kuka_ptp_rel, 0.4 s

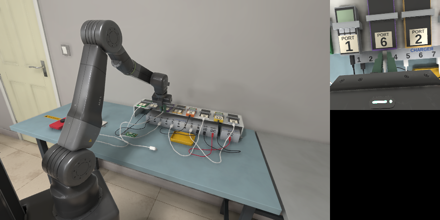R joints -27 33 81 4 44 -10, 606 214 108, 33 22 -92, 56 -83 0, 10. Torso joints 339. Base. Camera 45 -508 505, 57 72 -40, 80 -60 5

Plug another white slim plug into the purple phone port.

PTP_REL {A1 0.02, A2 0.06, A3 0.00, A4 0.16, A5 -0.38, A6 -0.10}
GRIP(0.0)
SET_base({forward 0.3, left 0.2, turn_left 0.02})
